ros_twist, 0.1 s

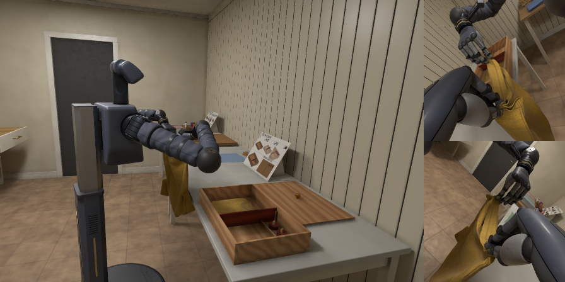R 356 -72 264, 0 31 -95, 0 95 31, 0, tips 12 43 124, 21 46 124, 1 51 127, -12 47 122, -28 49 109. L 355 133 265, 0 -31 -95, 0 95 -31, 0, tips 14 -38 125, 21 -50 126, 3 -47 125, -12 -47 122, -28 -49 109. Base. Camera -270 -1250 605, 55 81 -21, 83 -56 4

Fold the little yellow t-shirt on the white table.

right_twist: {linear: {x: 0.019, y: -0.001, z: -0.038}, angular: {x: 0.00, y: 0.00, z: 0.00}}
right_gripper: {position: 0.000}
right_thumb: {thumb_x: 0.000, thumb_y: 0.000, thumb_z: 0.000}
right_index: {index_x: 0.000, index_y: 0.000, index_z: 0.000}
right_middle: {middle_x: 0.000, middle_y: 0.000, middle_z: 0.000}
right_ring: {ring_x: 0.000, ring_y: 0.000, ring_z: 0.000}
right_little: {little_x: 0.000, little_y: 0.000, little_z: 0.000}
left_twist: {linear: {x: 0.017, y: -0.001, z: -0.043}, angular: {x: 0.00, y: 0.00, z: 0.00}}
left_gripper: {position: 0.000}
left_thumb: {thumb_x: 0.000, thumb_y: 0.000, thumb_z: 0.000}
left_index: {index_x: 0.000, index_y: 0.000, index_z: 0.000}
left_middle: {middle_x: 0.000, middle_y: 0.000, middle_z: 0.000}
left_ring: {ring_x: 0.000, ring_y: 0.000, ring_z: 0.000}
left_little: {little_x: 0.000, little_y: 0.000, little_z: 0.000}
cmd_vel: {linear: {x: 0.000, y: 0.000}, angular: {z: 0.00}}
